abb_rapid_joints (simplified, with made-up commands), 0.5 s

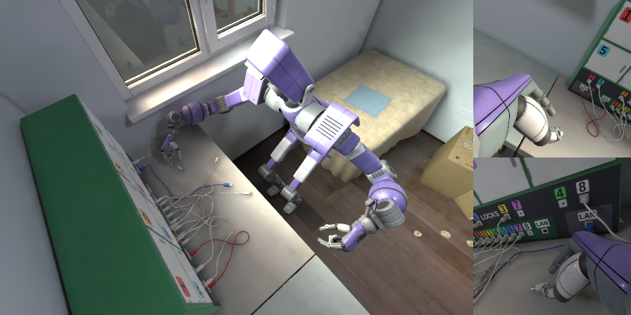R joints 49 44 5 84 86 -65 12, 571 -320 44, 8 76 -64, 100 -10 0, 11, tips 15 28 125, 15 65 125, 6 44 74, -10 40 66. L joints -4 36 66 126 95 -68 37, 359 402 163, 42 -73 -54, -86 -50 0, 12, tips 15 -27 124, 15 -66 126, 7 -43 74, -10 -40 66. Torso joints 344. Base. Camera 674 400 1006, -30 -45 -84, -76 64 -7
T_ROB_R: MoveAbsJ [49.0,43.9,4.5,84.0,85.9,-65.0,11.5], v10, fine, tool0;
T_ROB_R: g_MoveTo 11.4;
T_ROB_R: Set_thumb [15.2,28.1,124.6];
T_ROB_R: Set_index [15.2,65.4,125.1];
T_ROB_R: Set_middle [6.1,43.6,74.1];
T_ROB_R: Set_ring [-10.2,40.3,66.1];
T_ROB_L: MoveAbsJ [-3.8,36.4,66.3,125.9,94.9,-67.7,37.5], v10, fine, tool0;
T_ROB_L: g_MoveTo 12.3;
T_ROB_L: Set_thumb [15.3,-27.5,124.2];
T_ROB_L: Set_index [15.1,-66.0,125.7];
T_ROB_L: Set_middle [6.6,-43.5,74.1];
T_ROB_L: Set_ring [-10.0,-40.3,66.3];
Set_torso [344.1];
Set_base [0.0,0.0,0.0];

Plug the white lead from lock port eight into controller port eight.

T_ROB_R: MoveAbsJ [50.6,42.3,2.5,82.4,86.0,-65.5,9.1], v20, fine, tool0;
T_ROB_R: g_MoveTo 11.5;
T_ROB_R: Set_thumb [14.5,27.6,123.8];
T_ROB_R: Set_index [14.6,65.6,125.1];
T_ROB_R: Set_middle [6.0,43.5,74.1];
T_ROB_R: Set_ring [-10.2,40.3,66.2];
T_ROB_L: g_MoveTo 12.6;
T_ROB_L: Set_thumb [15.0,-27.0,124.9];
T_ROB_L: Set_index [15.0,-66.4,125.7];
T_ROB_L: Set_middle [6.5,-43.5,74.2];
T_ROB_L: Set_ring [-10.0,-39.8,66.4];
Set_base [0.2,0.0,0.0];
